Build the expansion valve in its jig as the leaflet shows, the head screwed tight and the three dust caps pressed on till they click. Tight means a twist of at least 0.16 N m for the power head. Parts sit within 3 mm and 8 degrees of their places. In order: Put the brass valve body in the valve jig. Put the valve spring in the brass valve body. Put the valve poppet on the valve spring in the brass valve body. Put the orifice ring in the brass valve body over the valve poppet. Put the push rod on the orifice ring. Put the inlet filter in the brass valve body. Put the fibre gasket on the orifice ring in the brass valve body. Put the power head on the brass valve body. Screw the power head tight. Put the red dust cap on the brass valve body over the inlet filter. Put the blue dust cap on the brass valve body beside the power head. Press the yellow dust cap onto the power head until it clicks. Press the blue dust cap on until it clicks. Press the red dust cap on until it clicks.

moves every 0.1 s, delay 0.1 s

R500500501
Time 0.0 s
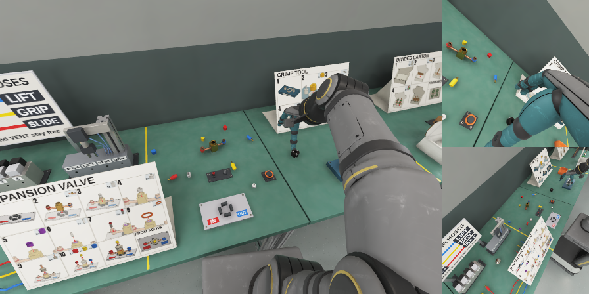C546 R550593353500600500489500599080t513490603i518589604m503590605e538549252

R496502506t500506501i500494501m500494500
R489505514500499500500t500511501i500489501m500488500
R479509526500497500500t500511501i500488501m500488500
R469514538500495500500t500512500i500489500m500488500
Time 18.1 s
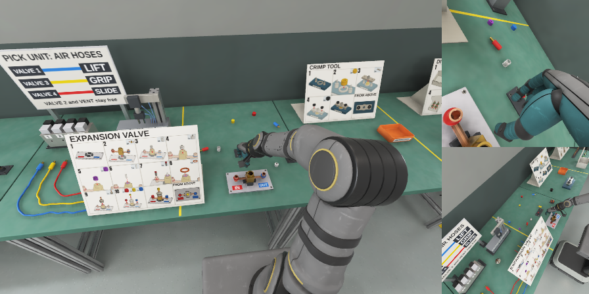C546 R524648376505600502457500590023t513514605i513564606m505537562e548553292

R481503531503472497500t500503500i500496500
R481503531503473497500t500502499i500496499
R481504531503473498500t501510498i501489497m500500499
R481504531503473498500t500501500i499500500m500500501
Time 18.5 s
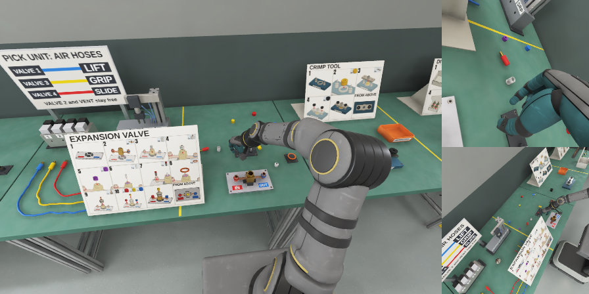C546 R517649386507600507430500571013t513521604i513556605m505537562e554562304

R481505530504473498500i500503501m500500501e505531533
R482506530504473498500e501533532
R482507530504473498500i500502500
R482508530504472499500
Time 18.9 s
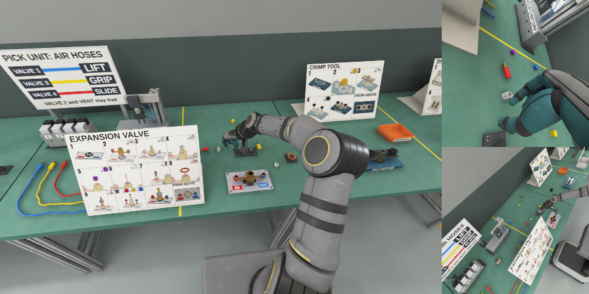C546 R511651396507599512412500548013t513521604i513557605m505537563e555572314

R481509530504472499500
R482511529504473499500
R484513528504474499500
R487516523504480500500
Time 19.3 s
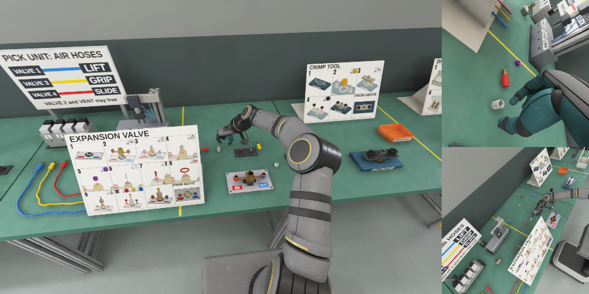C546 R505653405504598517402500520013t513521604i513557605m505537563e551586324

R490517518503486500500
R494514511
hold
hold
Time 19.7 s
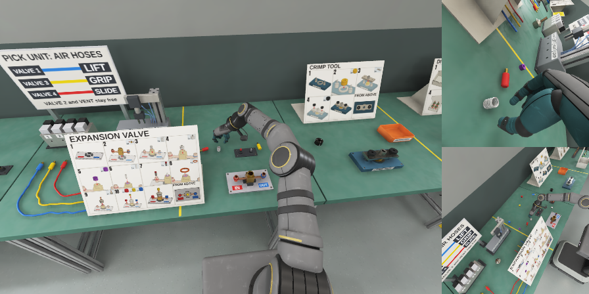C546 R502658411501598520400500505013t513521604i513557605m505537563e547597329

hold
hold
hold
R496503493
R493508487
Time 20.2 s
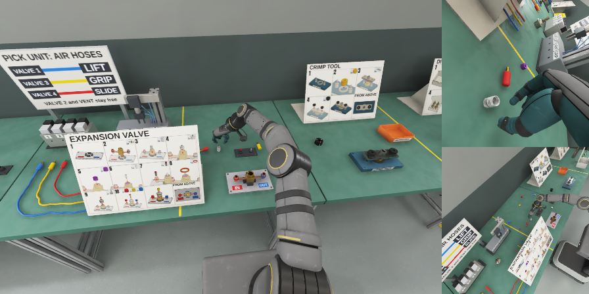C546 R502659411501598521400500504013t513521604i513557605m505537563e547597329

R493514486
R495518490
R498514496
hold
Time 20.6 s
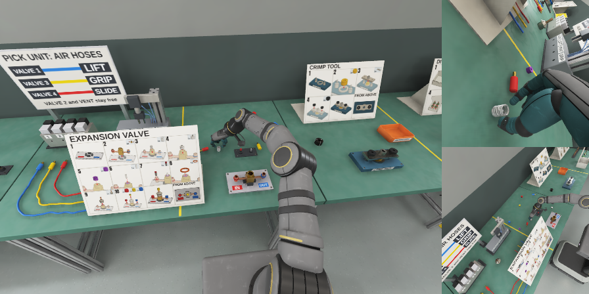C546 R500664407501598521400500504013t513521604i513557605m505537563e548595328

hold
Rt500503500i500498500
Rt500505500i500496500
Rt500505500
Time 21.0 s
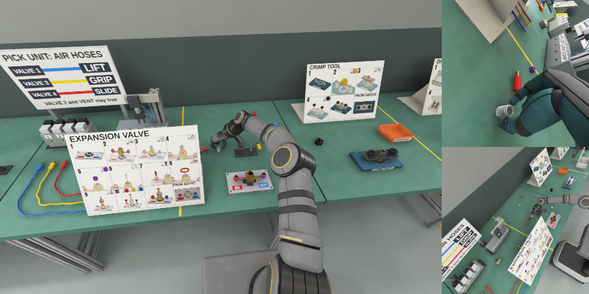C546 R500664407501598521400500504011t513522604i513556605m505537563e548595328

Rt500505500i500496500
Rt500504500i500496500
Rt500504500i500496500
Rt500503499i500497499m500500499
Rt501505498i501495498m500500497
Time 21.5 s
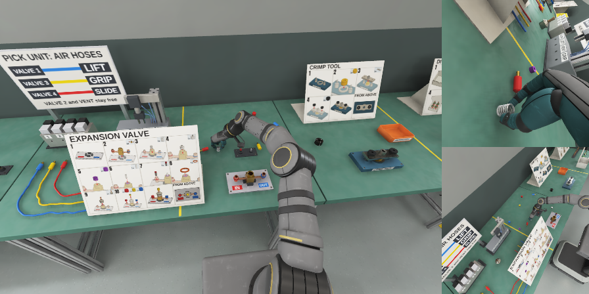C546 R500664407501598521400500504005t513527605i513553606m505537563e548595328

hold
Rt500507498i501494498m500500497
Rm500500497
Ri500494499
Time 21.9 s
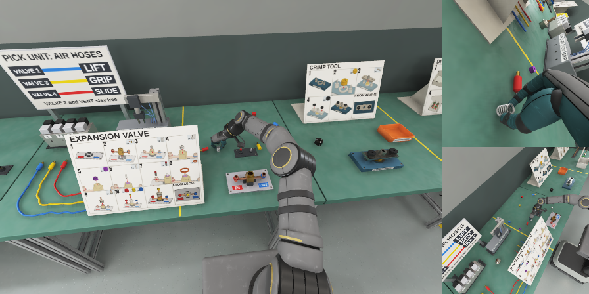C546 R500665407501598521400500504004t513527604i513552605m505537560e548595328

hold
Rt501506499i501494499m500500498
hold
hold
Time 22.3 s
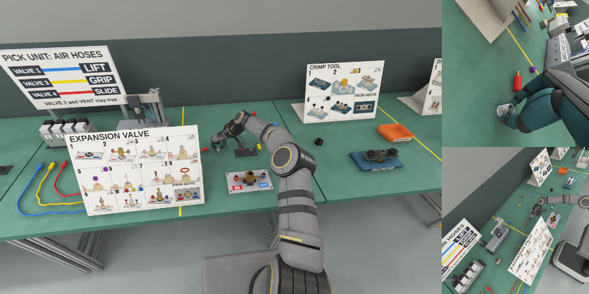C546 R500664407501598521400500504004t512528604i513552606m505537557e548595328

R501494500
R501487499
R502478497500503500500
R505472494500506500500
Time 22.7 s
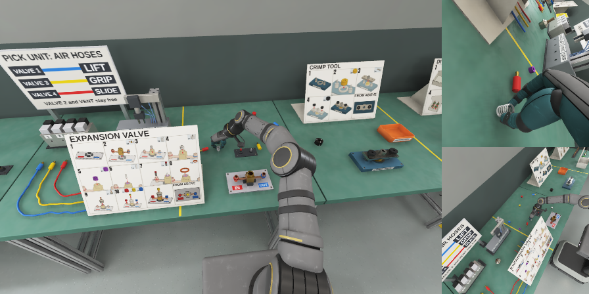C546 R500663407501598521400500504004t513528605i513552606m505537556e548595328

R512465484500512500500
R521462472500517500500
R529465460500521500500
R534471452499523500500
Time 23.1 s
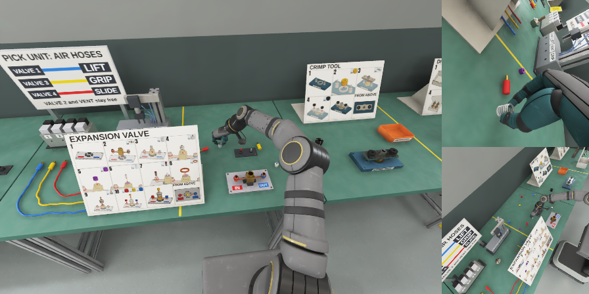C546 R503654404503598521401500514004t513528605i513552606m505537556e552584323

R538479447499524500500
R540485445499524500500
R541491443499524500500
R541495443499524500500
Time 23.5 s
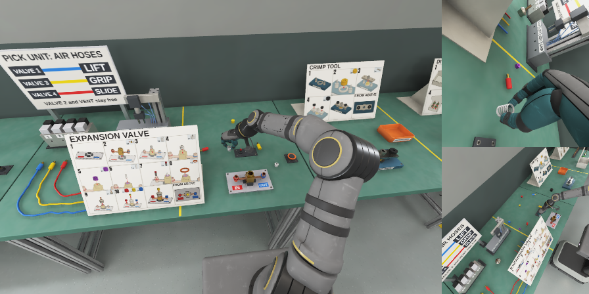C546 R515645387508598520409499541004t513528605i513552606m505537556e559562301

R540500444499524500500
R538504447499522500500
R532508456499517500500
R524510467499511499500
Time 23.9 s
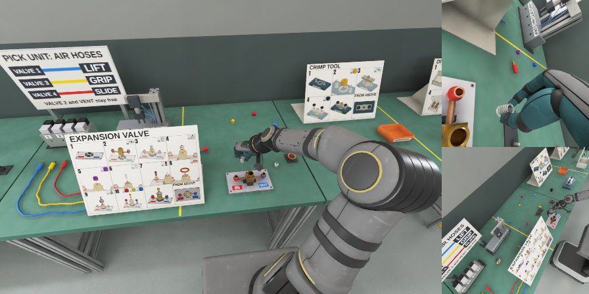C546 R527645370512598517422499562004t513528605i513552606m505537556e559553284

R514508480
hold
R503502497
hold
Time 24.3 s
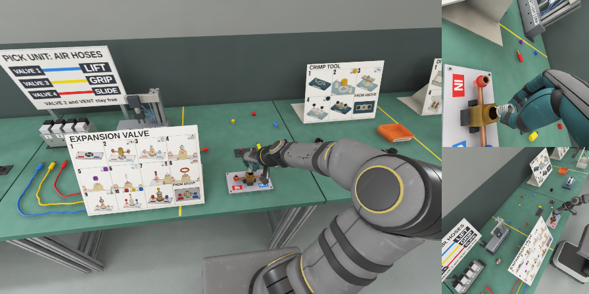C546 R532647364514598516426500568004t513528605i513552606m505537556e559552281

hold
hold
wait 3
R499500501
hold
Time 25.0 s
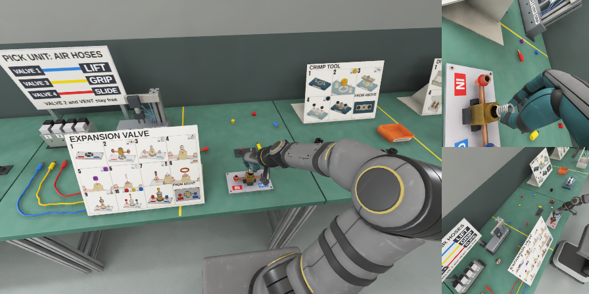C546 R532647364514598515426500568004t513528605i513552606m505537556e559552281

hold
hold
hold
R501503500
R501506500
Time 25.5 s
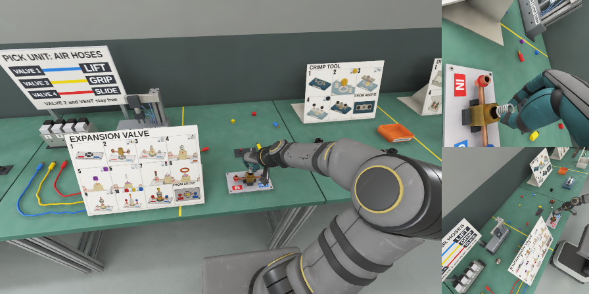C546 R532647364514598515426500568004t513528605i513552606m505537556e559552281

R501508500
R501509501
R500510501
R500510500
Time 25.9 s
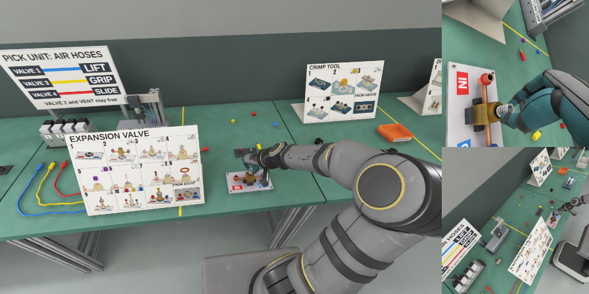C546 R532650364514598515426500567004t513528605i513552606m505537556e561553283

R500508500
hold
hold
hold
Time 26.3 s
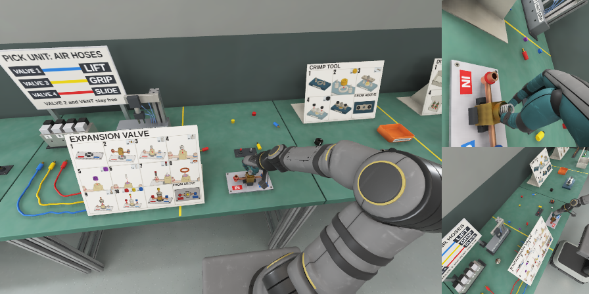C546 R532652364514598515426500567004t513528605i513552606m505537556e562554284

hold
Rt501503499i500497499
Rt500501500i500499500
Rt500499500i500501500
Rt500498500i500502500
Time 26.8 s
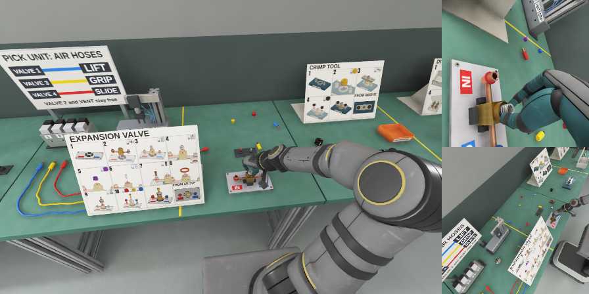C546 R532652364514598515426500567006t513527605i513553606m505537556e562554284

Rt500498500i500502500
Rt500497500i500503500
Rt500496500i500503500m500500502
hold
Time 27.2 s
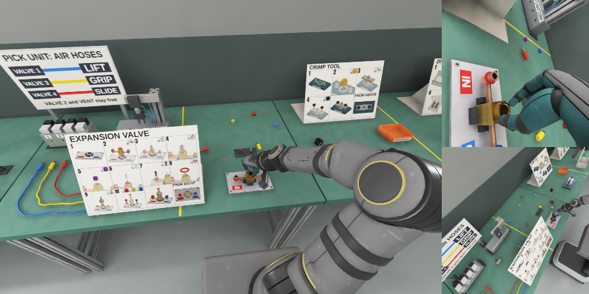C546 R532652364514598515426500568010t513523605i513556606m505537557e562554284

hold
Rm500500502
hold
Rm500500502
R500497501m500500502
R500492501m500500502
R504489503499502501500t500499500i499501500m500500502
